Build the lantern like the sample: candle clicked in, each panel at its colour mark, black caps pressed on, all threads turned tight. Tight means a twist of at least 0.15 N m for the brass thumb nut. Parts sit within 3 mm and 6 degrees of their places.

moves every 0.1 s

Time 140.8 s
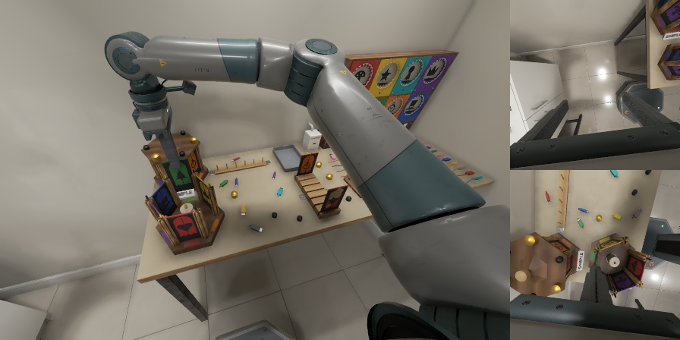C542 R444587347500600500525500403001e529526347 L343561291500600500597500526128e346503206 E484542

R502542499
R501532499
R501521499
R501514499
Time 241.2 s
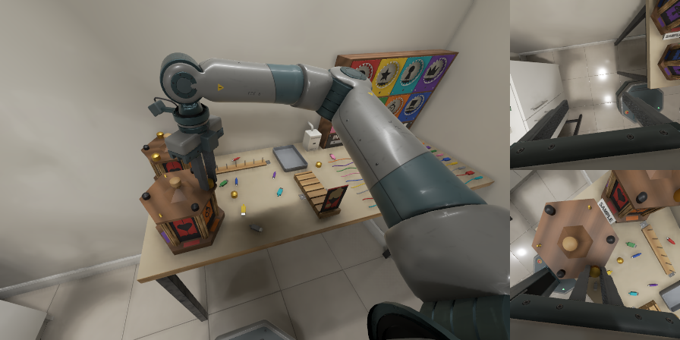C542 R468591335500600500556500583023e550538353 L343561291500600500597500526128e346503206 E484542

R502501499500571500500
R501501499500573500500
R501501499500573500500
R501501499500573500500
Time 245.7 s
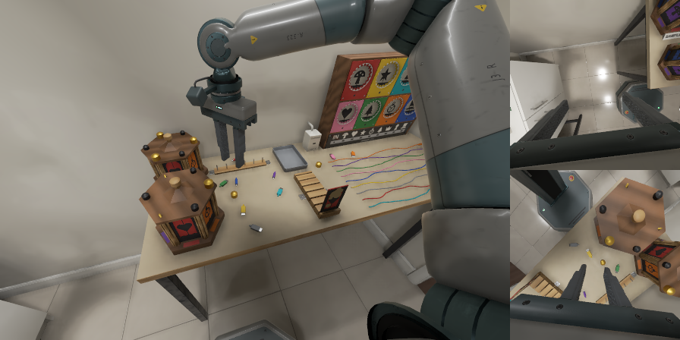C542 R486581346500600500418500557042e569500339 L343561291500600500597500526128e346503206 E484542

R544517526500475500500
R544517526501475500500e538524504
R544518527501475500500e537523502
R545518527501475500500
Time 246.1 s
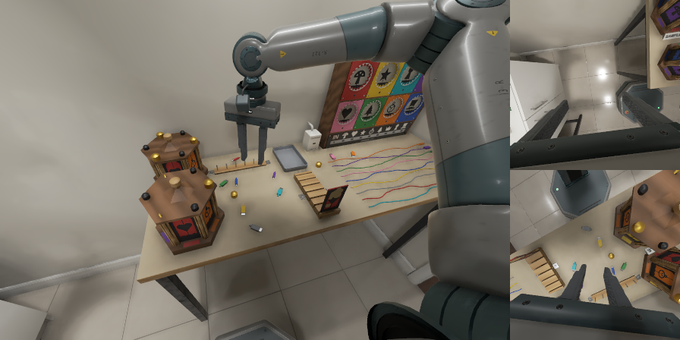C542 R500586355500600500406500533042e582508340 L343561291500600500597500526128e346503206 E484542

R545518527500475499500
R545517526500475499500
R544517526500475500500
R544517526500475500500
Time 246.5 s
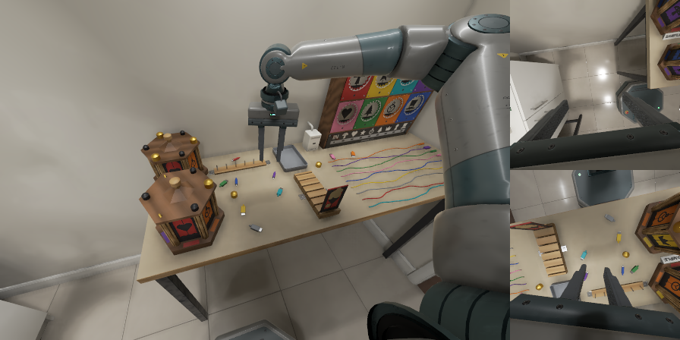C542 R514592363500600500400500505042e594516339 L343561291500600500597500526128e345503206 E484542

R544518527500475500500
R544518527501475500500e529521494
R544518526501475500500e528518492
R544517526501475500500
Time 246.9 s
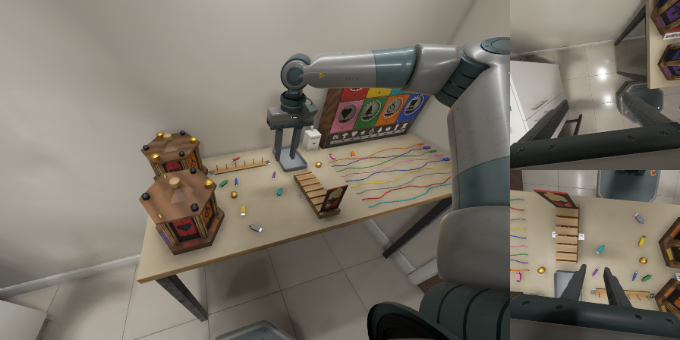C542 R528598372500600500402500478042e604523337 L342561291500600500597500526128e345503206 E484542

R544517526500475500500
R544517527500475500500
R544518527500475500500
R544517527501475500500
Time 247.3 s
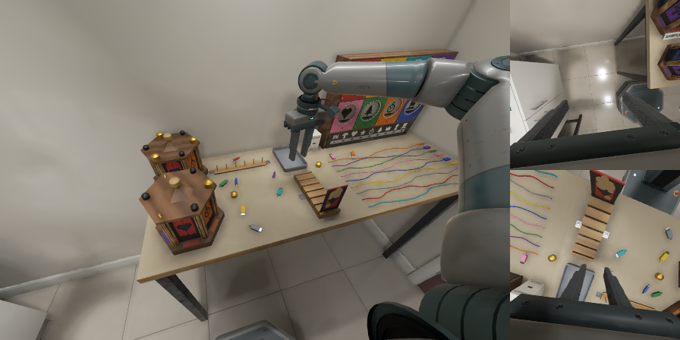C542 R541604380500600499412499452042e612530334 L342561291500600500597500526128e345503206 E484542

R544517526501475500500
R544517526501475500500
R544517526501475499500
R543517526500475499500e510511495
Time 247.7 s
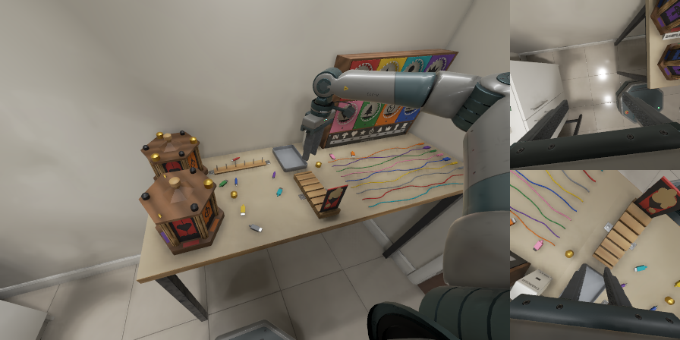C542 R555609388500600500429500430042e618535332 L342561291500600500597500526128e345503206 E484542

R543517526500475499500
R542517526500475500500
R537515523501478500500
R531512518501482500500
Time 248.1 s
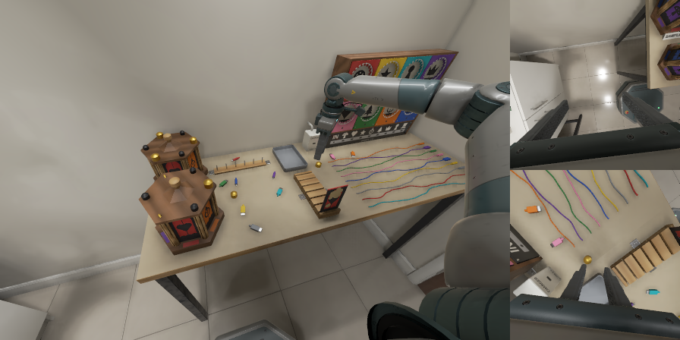C542 R568615396500600499449499414042e621539330 L342561291500600500597500526128e345503206 E484542

R520507511
hold
R504500502
hold
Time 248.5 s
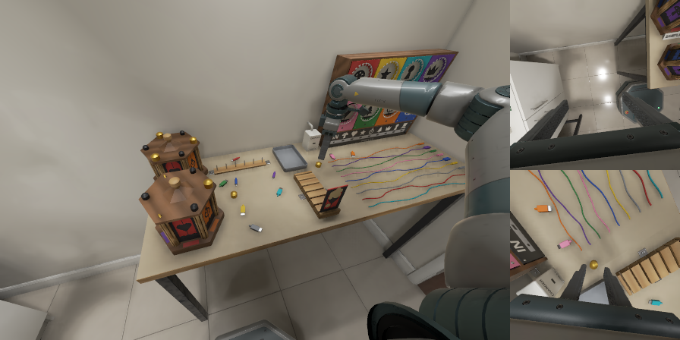C542 R572616399500600500455500411042e622540330 L342561291500600500597500526128e345503206 E484542

hold
hold
R499506501
R499513502
R499520502
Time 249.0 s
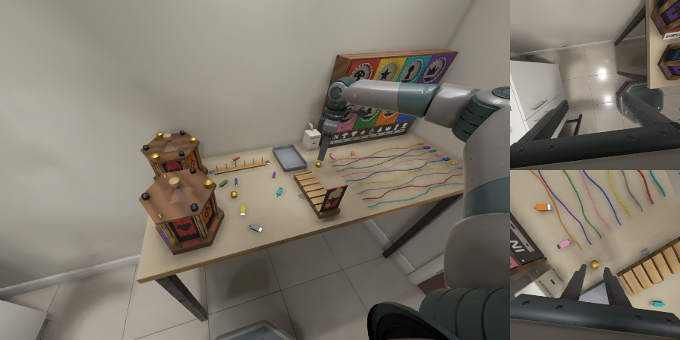C542 R571619399500600500455500411042e621541330 L342561291500600500597500526128e345503206 E484542

R500523501
R500524500
R500524499
R500521499
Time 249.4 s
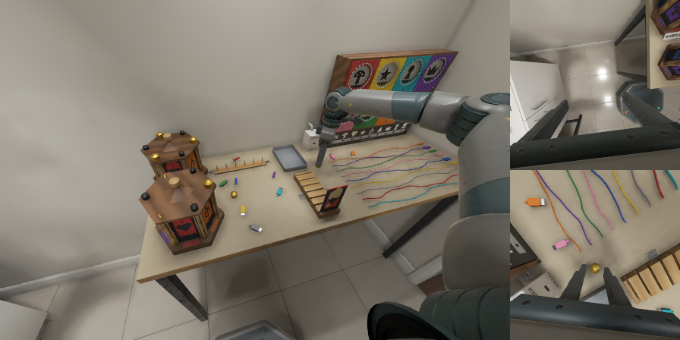C542 R571626400500600500455500411042e620544331 L342561291500600500597500526128e345503206 E484542

R500516499
R500511499
R501507499
R501504499
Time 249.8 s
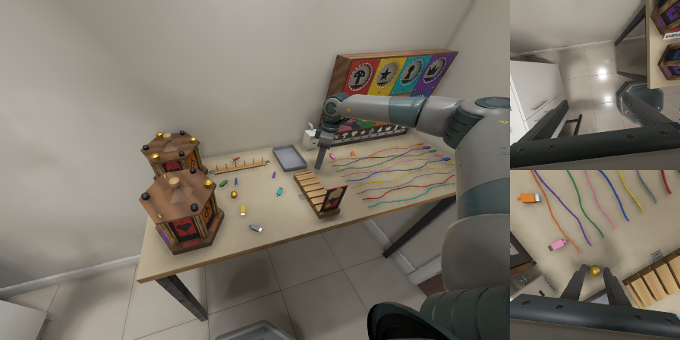C542 R571630400500600500455500411042e620546332 L342561291500600500597500526128e345503206 E484542

hold
hold
R500499499500499500460
R500499499500499500460
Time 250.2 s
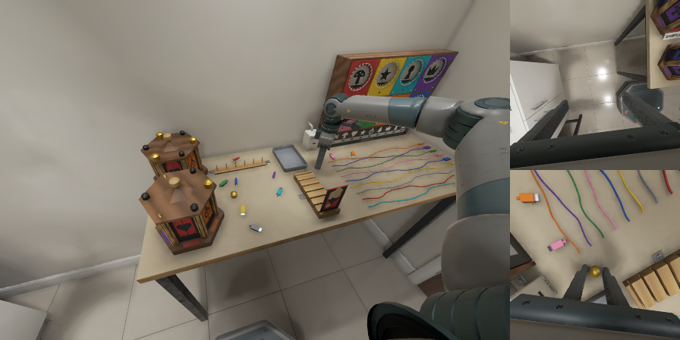C542 R571631399500600500455500410024e620547332 L342561291500600500597500526128e345503206 E484542

R500499499500500500464
hold
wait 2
R498485498500498500500e498490500
R493471496500496500500
